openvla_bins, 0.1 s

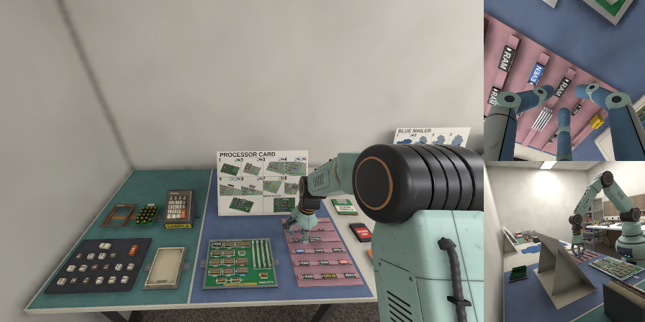R 226 293 715, 0 83 56, -4 -56 83, 33, tips 0 -24 147, 21 12 147, -21 12 147. Base. Camera 690, 0 -83 -56

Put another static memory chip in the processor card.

127 132 131 128 128 128 58 128 128 128 128 128 128 128 128 128 128 128 128
